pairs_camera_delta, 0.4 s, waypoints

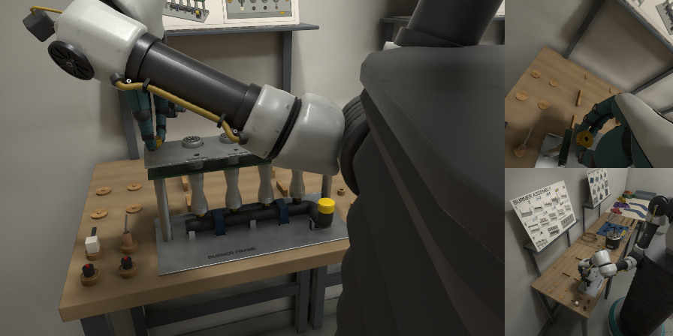R -151 -46 555, 1 90 43, -5 -43 90, 18, tips 15 30 124, 25 62 125, 7 63 125, -10 42 56, -22 42 51. Base. Camera 393, -2 -90 -44

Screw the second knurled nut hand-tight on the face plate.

position x=-1 y=-1 z=+1 rotation rx=+0.7 ry=+10.9 rz=+4.6 grip=+7 thumb thumb_x=+0 thumb_y=-4 thumb_z=+0 index index_x=+0 index_y=+4 index_z=+0 middle middle_x=+0 middle_y=+4 middle_z=+0 ring ring_x=+0 ring_y=+0 ring_z=+0 little little_x=+0 little_y=+0 little_z=+1 | base forward=+0 left=+0 turn_left=+0.0
